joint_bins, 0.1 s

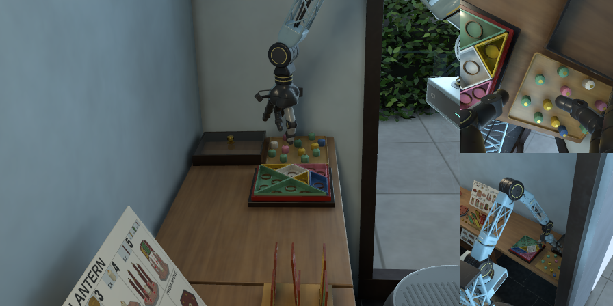R joints 8 37 -13 115 10 27 49, 622 -205 924, 1 -7 -100, 24 -97 7, 74, tips 0 -57 176, 30 121 161, 0 40 170, -30 124 157. Torso joints 570. Base. Camera 762 1536 1551, 3 -93 -37, -100 0 -6

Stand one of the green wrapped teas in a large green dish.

135 129 132 128 127 126 120 96 128 130 127 128 128 128 128 125 128 128 128 128 128 128 128 128
